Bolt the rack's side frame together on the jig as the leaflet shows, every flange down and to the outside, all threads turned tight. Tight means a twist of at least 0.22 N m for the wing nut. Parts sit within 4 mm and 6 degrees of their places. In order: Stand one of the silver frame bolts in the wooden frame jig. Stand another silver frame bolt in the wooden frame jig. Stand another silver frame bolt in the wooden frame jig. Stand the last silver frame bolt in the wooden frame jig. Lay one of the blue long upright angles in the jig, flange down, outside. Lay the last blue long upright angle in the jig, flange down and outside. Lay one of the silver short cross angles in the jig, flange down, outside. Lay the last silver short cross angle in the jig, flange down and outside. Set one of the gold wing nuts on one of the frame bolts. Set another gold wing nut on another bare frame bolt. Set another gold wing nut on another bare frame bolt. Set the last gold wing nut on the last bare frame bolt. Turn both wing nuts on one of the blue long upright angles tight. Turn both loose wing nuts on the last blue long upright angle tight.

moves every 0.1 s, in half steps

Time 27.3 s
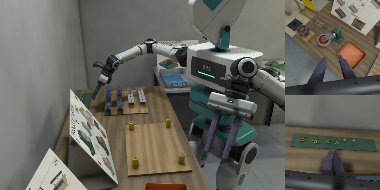C524 R418660607448585500500499600006e508592656 L548616404468587462423500564042e631598418

R549490400498476498500
R549490400500474498500
R549490400500474498500
R549490400498476500500
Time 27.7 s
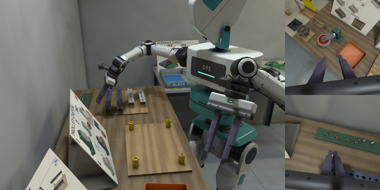C524 R429657585449586491481499598006e505595654 L548616404468586462423500564042e631598418

R549490400498476500500
R549492400500476500500
R549494400500476500500e463518462
R551494401500476500500
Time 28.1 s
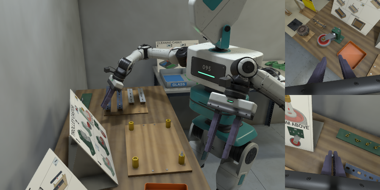C524 R440655563452585481464500593006e498599646 L548616404468586462423500564042e631598418

R551494402500474500500
R551498401500474498500
R551498401498476498500
R551498401498476500500
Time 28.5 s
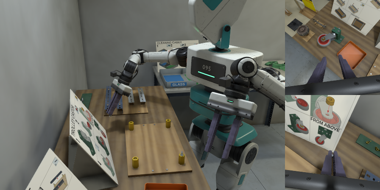C524 R451655541456586473447500585006e489605634 L548616404468586462423500564042e631598418

R551498401500474500500
R553500401500474500500e469516423
R551500401498476500500e473512421
R551500402498476500500
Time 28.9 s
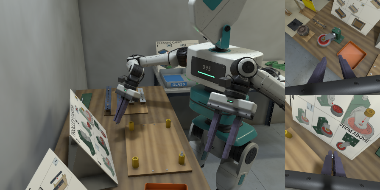C524 R463654520462586465432500573006e482609617 L548616404468586462423500564042e631598418

R553504403498476500500
R551504402500478500500
R553506403500478500500
R553506401498476500500
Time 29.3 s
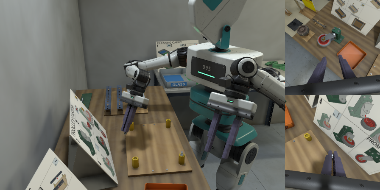C524 R474655498469586460420499560006e480612598 L548616404468586462423500564042e631598418

R553508403498474500500
R551508404498472500500
R547508414498476500500
R539506427498482500500
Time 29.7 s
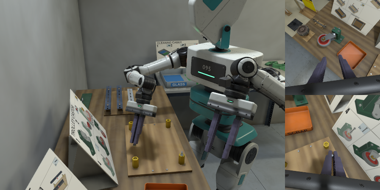C524 R485657478478586454410500544006e481614580 L548616404468586462423500564042e631598418

R522504459498490502500
R508502487
R502500500
hold
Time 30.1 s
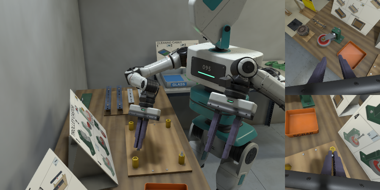C524 R488658472479585452408500540006e483615576 L548616404468586462423500564042e631598418

R498500498
R492506485502500498500
R486510470
R485514465
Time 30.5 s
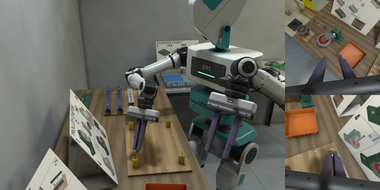C524 R487659469480586453408500540006e483615573 L548616404468586462423500564042e631598418

R488514472
R494516485
R499516496
R500516500
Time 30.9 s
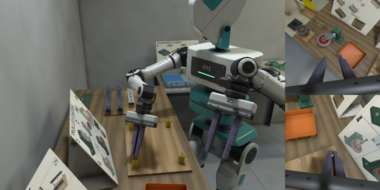C524 R485662465480586453408500540006e485616570 L548616404468586462423500564042e631598418

R500512500
R500510502
hold
hold
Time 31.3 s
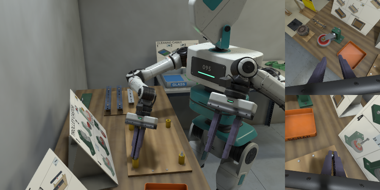C524 R485664465479586453408500540006e485617570 L548616404468586462423500564042e631598418

R500502500502500498516
hold
hold
R500502502500500500500
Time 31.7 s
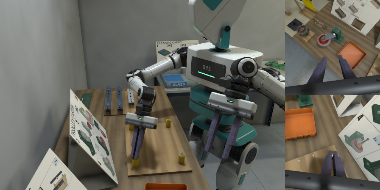C524 R485664465480586453408500540016e485616570 L548616404468586462423500564042e631598418

hold
R500500500
hold
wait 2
R497470506500500500510e493482503
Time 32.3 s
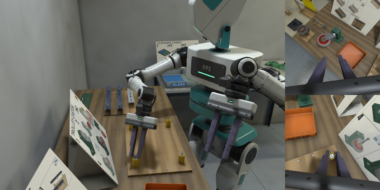C524 R485664465480586453408500540022e485617570 L548616404468586462423500564042e631598418

R493446519500502500500e486468512
R482456554500512500500
R471484589502520500500
R462498606502524498500
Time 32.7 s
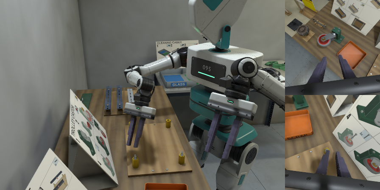C524 R481656476476586455412500547022e481612579 L548616404468587462423500564042e631598418

R462500607502524498500
R462502608502524498500
R462504608502524500500
R459504609502524500500
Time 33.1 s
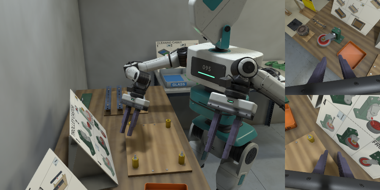C524 R473656499469586460422500562032e480612599 L548616404468586462423500564042e631598418

R460504607502524498500
R458504607502524498500
R456504607502522498500
R456504605502524498500e525474589
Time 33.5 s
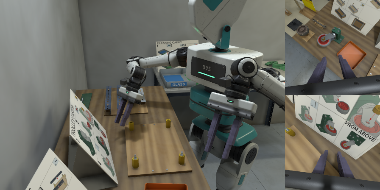C524 R464657523463587467434500575032e483610619 L548616404468587462423500564042e631598418

R454504604502524498500
R452504602502524500500
R450506602502524500500
R448506601502524498500
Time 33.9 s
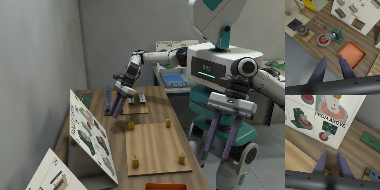C524 R453658545458587475448500586032e491604637 L548616404468587462423500564042e631598418

R446504601502524498500
R445506599500524500500
R445506599500524500500
R443506599502524498500
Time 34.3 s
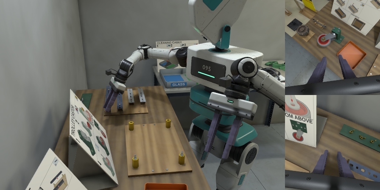C524 R441659567455588483465500594032e500599649 L548616404468586462423500564042e631598418

R439506596502522498500
R437506594500522500500
R437506596500524500500
R437508594502524500500
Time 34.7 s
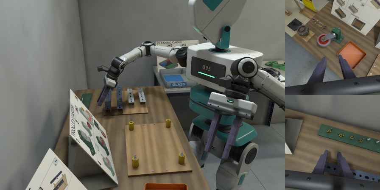C524 R428660588454588491481500598032e505595654 L548616404468586462423500564042e631598418

R436508591502524500500
R434508591500522500500
R434508589500520500500
R434508589502522500500
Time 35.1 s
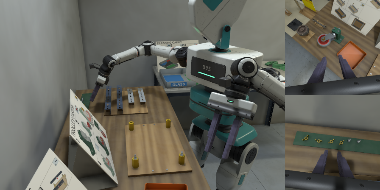C524 R413662608454589499498500600032e505595654 L548616404468586462423500564042e631598418

R430508587502524500500
R430510587500526500500
R431510585500526500500e467516467
R438508578502522500500
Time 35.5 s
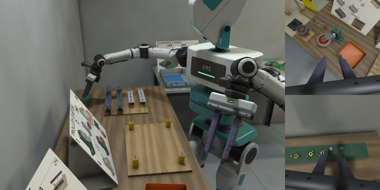C524 R398665628456589507517500599032e499599648 L548616404468586462423500564042e631598418

R448506565502518502500
R470506538
R488500512502504502500
hold
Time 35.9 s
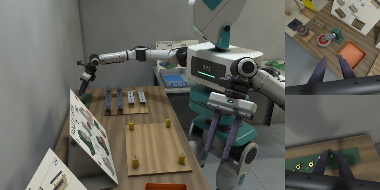C524 R391666637456589511525500597032e495601643 L548616404468586462423500564042e632598418

hold
hold
hold
R500518500
